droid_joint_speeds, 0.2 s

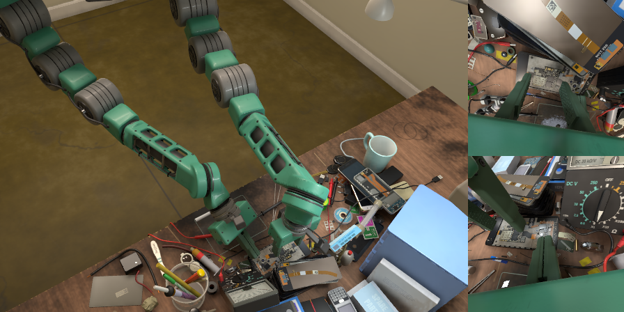R joints -38 50 17 27 163 48 -7, 681 285 12, 66 45 -60, 57 -82 0, 0. L joints 10 65 17 17 137 125 -37, 674 360 31, -2 -1 -100, 29 -96 0, 53. Torso joints 162. Base. Camera 1097 78 992, -60 18 -78, 22 97 5

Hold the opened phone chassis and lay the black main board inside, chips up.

[0.00, 0.00, 0.00, 0.00, 0.00, 0.00, 0.00, 1.00, 0.00, 0.01, -0.01, 0.00, 0.00, 0.01, -0.01, 0.49, 0.000, 0.000, 0.000, 0.00]
